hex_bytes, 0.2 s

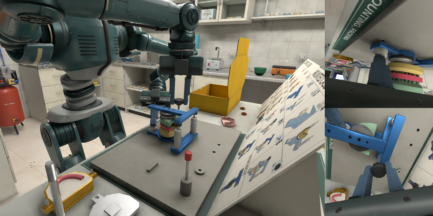R 50 147 488, 0 100 0, 100 0 -6, 26. L -27 261 585, -8 66 -74, 99 0 -10, 0. Base. Camera 317, 1 33 94, 100 -2 0

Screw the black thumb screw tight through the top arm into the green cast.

9AB7187C9800800800D56800800800800800800FFA800800800
